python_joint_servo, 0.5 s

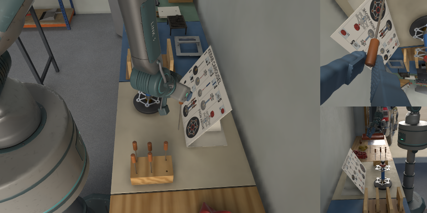R joints 15 38 136 -49 -38 6, 528 -14 378, 59 33 -74, -49 87 0, 14. Torso joints 531. Base. Camera 221 -485 944, 29 59 -75, 90 -43 1
arm.servo_j([0.264, 0.668, 2.367, -0.863, -0.666, 0.113])
arm.gripper.move(0.014)
torso.move(0.531)
base.move(0.000, 0.000, 0.000)

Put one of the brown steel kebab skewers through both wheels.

arm.servo_j([0.010, 0.574, 2.274, -0.916, -0.537, 0.349])
arm.gripper.move(0.000)
